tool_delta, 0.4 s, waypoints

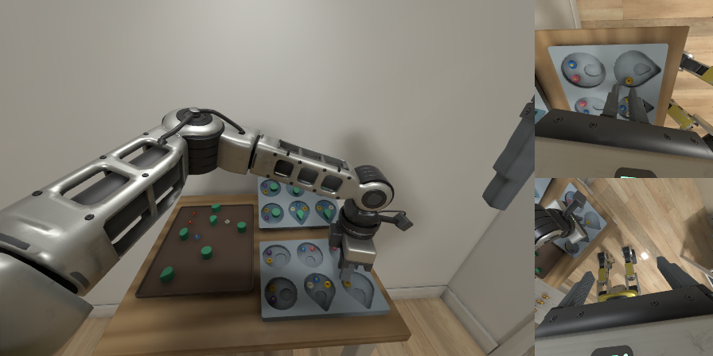R 258 97 120, 0 100 0, 90 0 -44, 110. L 166 384 281, 0 100 0, -19 0 -98, 17. Base. Camera 431, 0 49 87, 100 0 0

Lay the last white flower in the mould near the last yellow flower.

R500500500 L355441480500500488500 B500500500
